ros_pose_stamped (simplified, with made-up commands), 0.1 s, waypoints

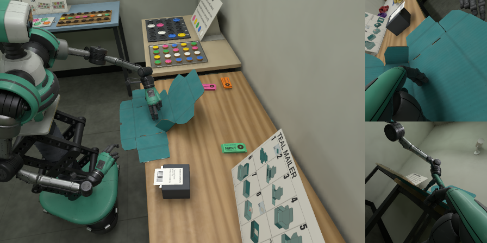R 329 -178 744, 43 68 -59, 31 50 81, 76, tips 15 1 124, 24 92 126, 6 92 125, -10 40 66, -21 39 59. L 550 24 818, 7 2 -100, -13 99 1, 84, tips 15 3 125, 24 -96 126, 6 -97 125, -9 -41 66, -22 -39 60. Base. Camera 576 -975 1706, 10 71 -70, 99 -16 -3
right_pose: {position: {x: 0.3285, y: -0.1779, z: 0.7438}, orientation: {x: 0.247, y: 0.857, z: 0.435, w: 0.125}}
right_gripper: {position: 0.0755}
right_thumb: {thumb_x: 0.0147, thumb_y: 0.0013, thumb_z: 0.1241}
right_index: {index_x: 0.0238, index_y: 0.0918, index_z: 0.1255}
right_middle: {middle_x: 0.0062, middle_y: 0.0918, middle_z: 0.1250}
right_ring: {ring_x: -0.0098, ring_y: 0.0403, ring_z: 0.0658}
right_little: {little_x: -0.0214, little_y: 0.0393, little_z: 0.0594}
left_pose: {position: {x: 0.5498, y: 0.0237, z: 0.8180}, orientation: {x: -0.067, y: 0.997, z: 0.010, w: 0.036}}
left_gripper: {position: 0.0844}
left_thumb: {thumb_x: 0.0150, thumb_y: 0.0033, thumb_z: 0.1245}
left_index: {index_x: 0.0242, index_y: -0.0956, index_z: 0.1257}
left_middle: {middle_x: 0.0061, middle_y: -0.0966, middle_z: 0.1251}
left_ring: {ring_x: -0.0095, ring_y: -0.0407, ring_z: 0.0662}
left_little: {little_x: -0.0215, little_y: -0.0387, little_z: 0.0598}
base: {forward: 0.0000, left: 0.0000, turn_left: 0.000}

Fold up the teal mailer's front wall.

right_pose: {position: {x: 0.3288, y: -0.1784, z: 0.7436}, orientation: {x: 0.247, y: 0.859, z: 0.431, w: 0.124}}
right_thumb: {thumb_x: 0.0149, thumb_y: 0.0020, thumb_z: 0.1237}
right_index: {index_x: 0.0239, index_y: 0.0923, index_z: 0.1247}
right_middle: {middle_x: 0.0061, middle_y: 0.0914, middle_z: 0.1248}
right_ring: {ring_x: -0.0099, ring_y: 0.0402, ring_z: 0.0649}
right_little: {little_x: -0.0209, little_y: 0.0391, little_z: 0.0590}
left_pose: {position: {x: 0.5494, y: 0.0250, z: 0.8038}, orientation: {x: -0.066, y: 0.997, z: 0.016, w: 0.035}}
left_gripper: {position: 0.0846}
left_thumb: {thumb_x: 0.0151, thumb_y: 0.0032, thumb_z: 0.1245}
left_index: {index_x: 0.0237, index_y: -0.0977, index_z: 0.1256}
left_middle: {middle_x: 0.0060, middle_y: -0.0968, middle_z: 0.1251}
left_ring: {ring_x: -0.0095, ring_y: -0.0408, ring_z: 0.0663}
left_little: {little_x: -0.0214, little_y: -0.0386, little_z: 0.0598}
base: {forward: 0.0007, left: 0.0001, turn_left: 0.000}
